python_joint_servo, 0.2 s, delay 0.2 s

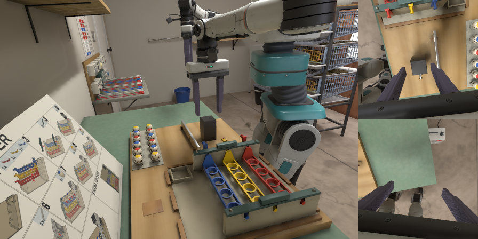R joints 94 28 -78 101 -84 103 -106, 430 -95 246, 0 0 -100, 0 -100 0, 128. L joints 96 75 -101 131 -92 86 -15, 333 299 133, 0 1 -100, 94 33 0, 66. Torso joints 385. Base. Camera 323 987 396, 15 -91 -39, -99 -13 -7
right.servo_j([1.643, 0.491, -1.356, 1.765, -1.458, 1.803, -1.847])
right.gripper.move(0.128)
left.servo_j([1.679, 1.303, -1.760, 2.285, -1.605, 1.496, -0.253])
left.gripper.move(0.066)
torso.move(0.385)
base.move(0.000, 0.000, 0.000)

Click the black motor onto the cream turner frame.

left.servo_j([1.672, 1.295, -1.759, 2.282, -1.607, 1.484, -0.248])
